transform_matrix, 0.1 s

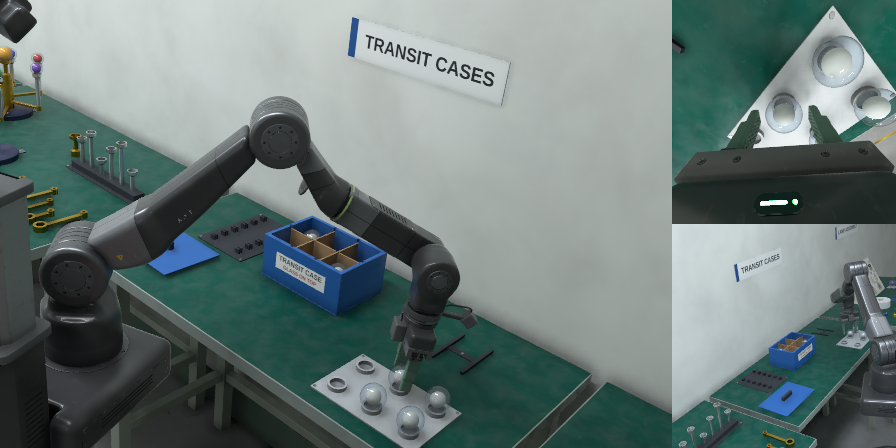R 282 -565 845, -5 10 -99, -89 -45 0, 64. Base. Camera -908 -827 1729, 84 31 -44, 39 -91 11
matrix: 0.446 -0.894 -0.052 0.282 -0.888 -0.449 0.102 -0.565 -0.114 0.001 -0.993 0.845; gripper: 0.064
base: 0.000 0.000 0.000

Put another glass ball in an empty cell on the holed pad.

matrix: 0.446 -0.894 -0.051 0.282 -0.888 -0.449 0.100 -0.565 -0.113 0.001 -0.994 0.845; gripper: 0.045
